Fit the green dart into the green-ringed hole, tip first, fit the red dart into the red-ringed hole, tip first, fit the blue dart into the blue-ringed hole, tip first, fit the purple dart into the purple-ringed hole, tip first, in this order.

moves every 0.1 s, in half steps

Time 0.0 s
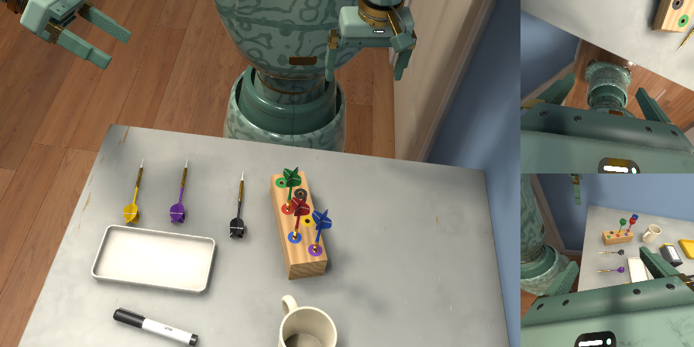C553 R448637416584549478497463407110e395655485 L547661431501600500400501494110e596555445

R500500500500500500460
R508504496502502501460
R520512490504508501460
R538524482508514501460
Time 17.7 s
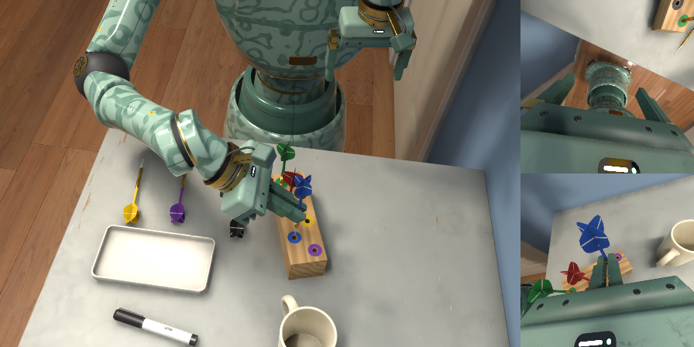C553 R519672366578562491488500401006e434660425 L546661431501600500400501494110e596555445

R500514500
R498530499502502501500
R499542502
R499546502500500500500
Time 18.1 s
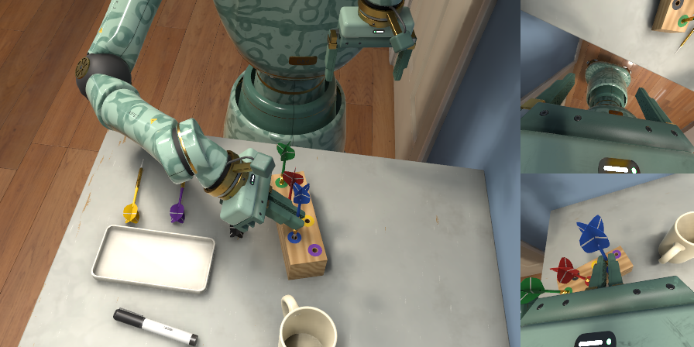C553 R519678366578562490487501401006e434662427 L546661431501600500400501494110e596555445

R499542502
R499532502
R499520502
R500508500500500500516
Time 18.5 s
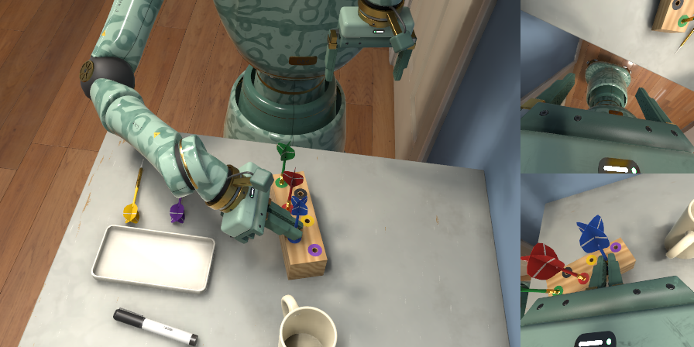C553 R519685366578562491488501401006e435665429 L546661431501600500400501494110e596555445

hold
R499502502
hold
hold
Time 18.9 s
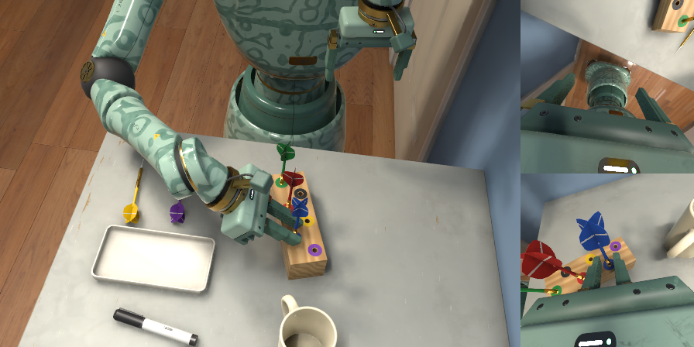C553 R519686366578562491488501401022e435665429 L546661431501600500400501494110e596555445

hold
hold
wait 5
R486486504
R468472506500500500510e478494507
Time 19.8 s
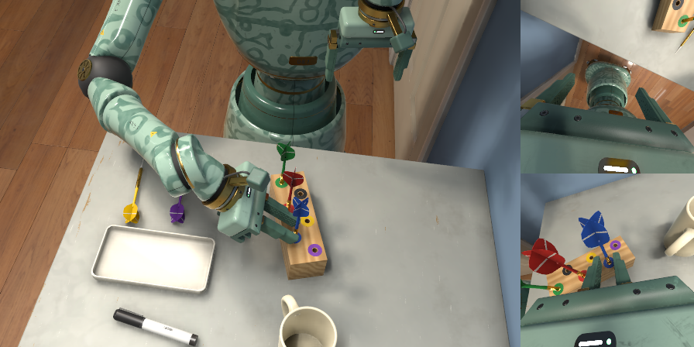C553 R517684366578562491487501401022e434665429 L547661431501600500400501494110e596555445

R444464510502498501500
R422464517504496501500
R405472524507494505500
R396484529509492505500
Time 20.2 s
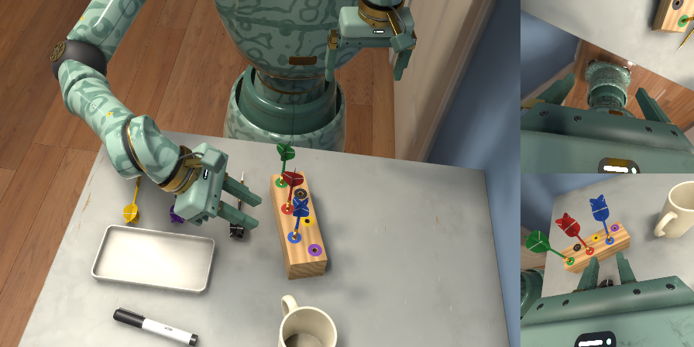C553 R499677370577564495490504401032e423660432 L546661431501600500400501494110e596555445

R395490533509492505500
R394492537511492504500
R392490541512492502500e444470540
R396490544510494501500
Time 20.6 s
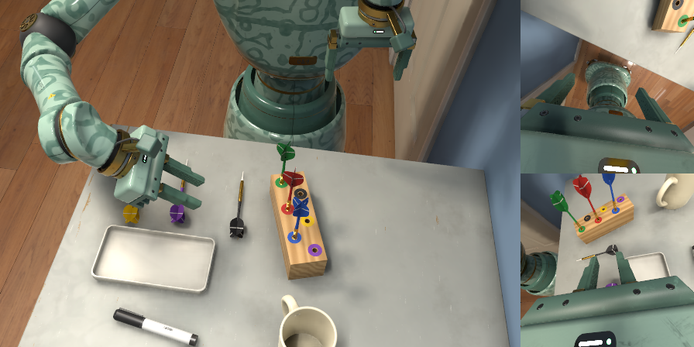C553 R476676378575566503495511401032e409653441 L546661431501600500400501494110e596555445

R397490546510494501500
R401490552509496499500
R406492556510500495500
R408494563509504493500
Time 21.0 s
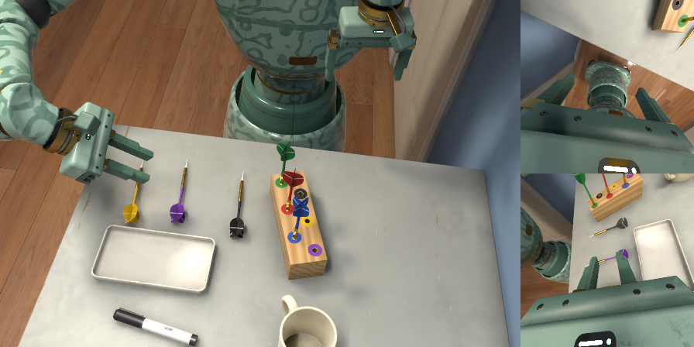C553 R455674389577564508496517402032e398645453 L546661431501600500400501494110e596555445

R419502567509510486500
R438510567509514482500
R473520552506520477500
R510528531502526475500
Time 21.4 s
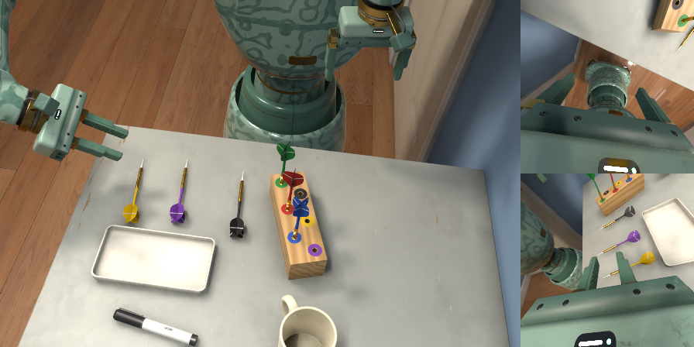C553 R445676401584553502489522403032e389634470 L546661431501600500400501494110e596555445

R537534515502530475500e492486535
R554534504502530477500e499514527
R565530497499532478500e505536529
R570524493500534481500
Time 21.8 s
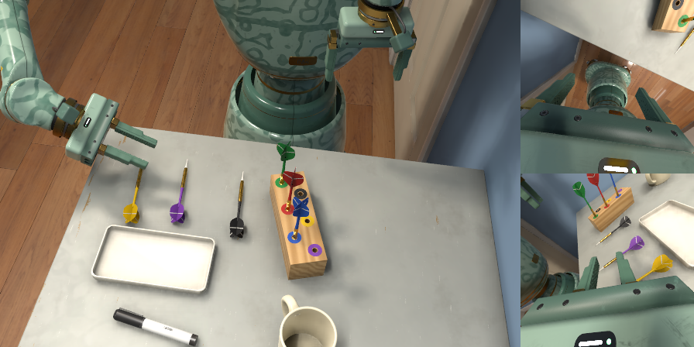C553 R458684402591537480469528409032e388636477 L546661431501600500400501494110e596555445

R577518493501536485500
R577512493500538487500
R572510494501538490500 L502500501
R565508497503538492500
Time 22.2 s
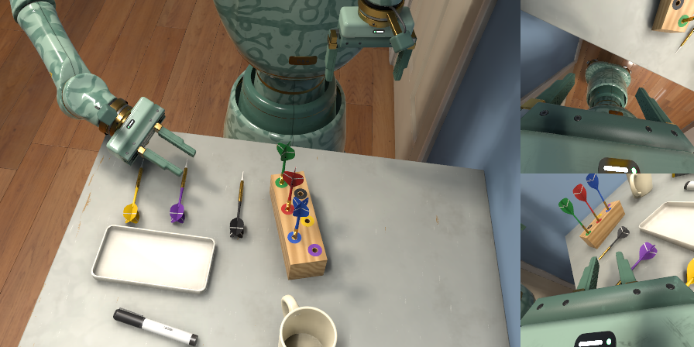C553 R473687400585530456448533421032e391645482 L547661431501600500400501494110e596555445

R556506498506538496500
R547504498508538496500
R532498492511536498500
R515496486516534502500
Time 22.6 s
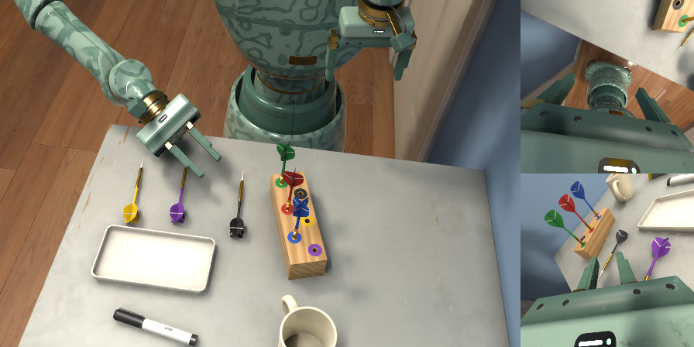C553 R482688399570533437429540441032e390643476 L547661431501600500400501494110e596555445

R500500475523530506500
R497504465529526508500
R501506466531520509500
R506506472534514512500
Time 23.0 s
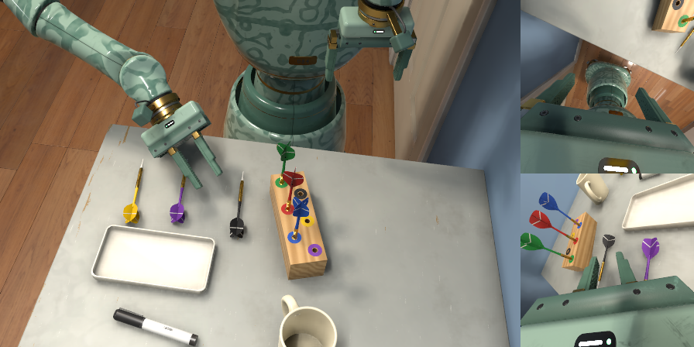C553 R482689392556550434418545464032e391639464 L547661431501600500400501494110e596555445

R506506483535510514500
R505504491537508515500e516500455
R504504499537506515500
R501504503537504515500
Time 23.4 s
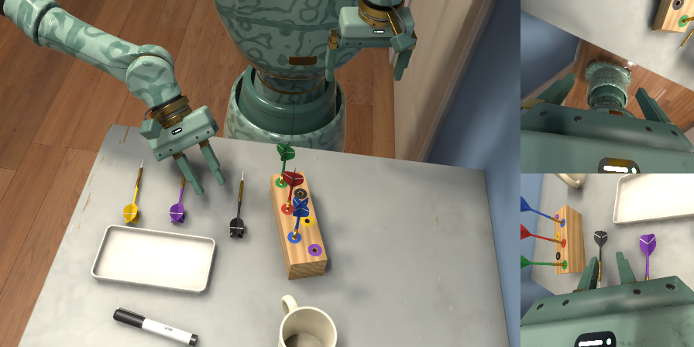C553 R483691390547570446412543478032e394639454 L547661431501600500400501494110e596555445

R499504504537502515500
R494504504537502515500
R492502506537500515500
R491502507537500515500
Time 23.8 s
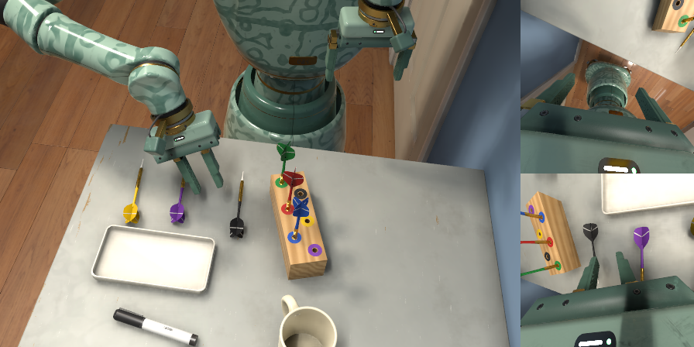C553 R481692391536588470407535491032e398637445 L547661431501600500400501494110e596555445

R489502507537500515500
R487502506537500515500
R487502506536500513500
R485502507536500513500
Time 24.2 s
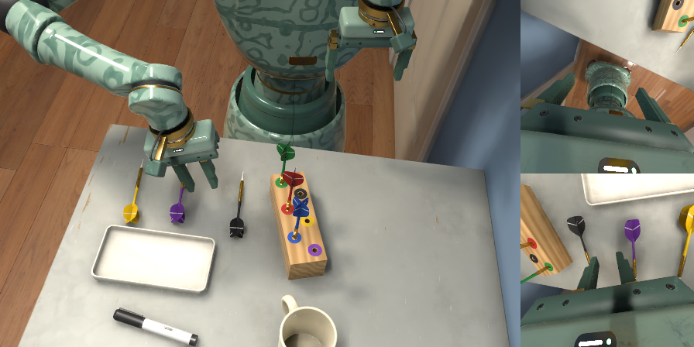C553 R478692393527596496404527499032e403635437 L547661431501600500400501494110e596555445

R483500507537498515500
R483500507537498515500
R483500505537498515500
R483500507537498515500
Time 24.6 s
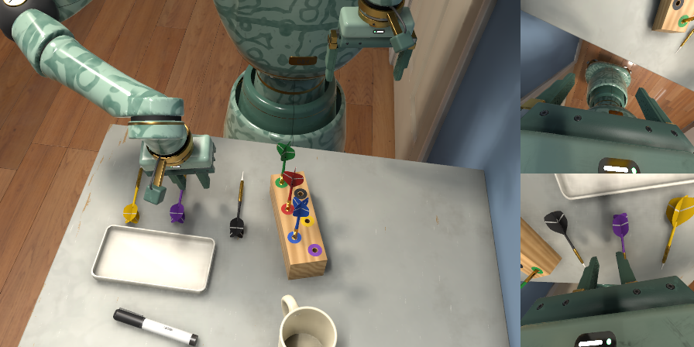C553 R475692394516596523401516503032e410633429 L547661431501600500400501494110e596555445

R481498506535498514500
R481498506535498514500
R480500503535498514500
R480500503531498513500
